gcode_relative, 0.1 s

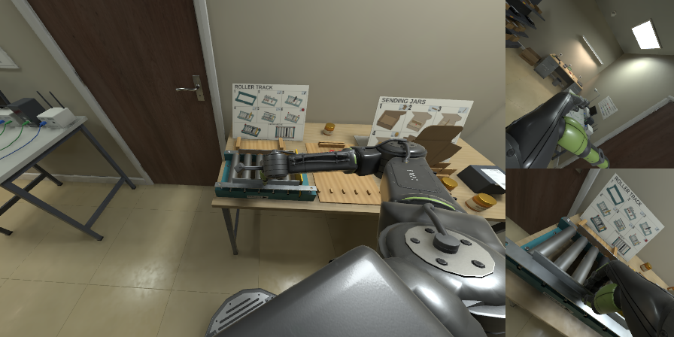R 454 -262 99, -1 -1 -100, 91 -42 0, 0, tips 15 39 124, 24 54 125, 6 53 126, -10 42 56, -22 41 51. L 382 342 621, 99 -15 3, -15 -99 -2, 96, tips 15 12 123, 21 -106 124, 4 -106 125, -13 -107 122, -28 -104 102. Base. Head -26 47. Camera 93 -34 626, 61 -30 -73, -43 -90 0

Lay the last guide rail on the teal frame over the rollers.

T1 G91 G1 X0.7 Y0.0 Z-0.5
T1 M100 (thumb) -1.0 0.4 -0.3
